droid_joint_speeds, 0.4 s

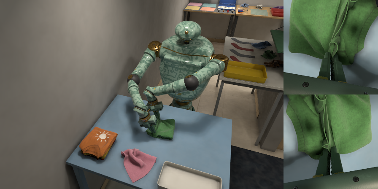R joints 70 11 -69 61 110 -96 -123, 544 -13 41, -15 38 -91, -22 89 40, 5. L joints 98 -14 -119 76 125 -98 132, 415 -40 42, 3 34 -94, 24 -91 -33, 4. Torso joints 309. Base. Camera 1417 407 1072, -69 -40 -60, -49 87 -2

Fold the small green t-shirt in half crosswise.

[0.02, -0.04, 0.00, -0.02, 0.02, -0.02, 0.04, 0.78, 0.05, 0.07, 0.00, 0.14, -0.01, 0.02, 0.04, 0.78, 0.000, 0.000, 0.000, 0.000]
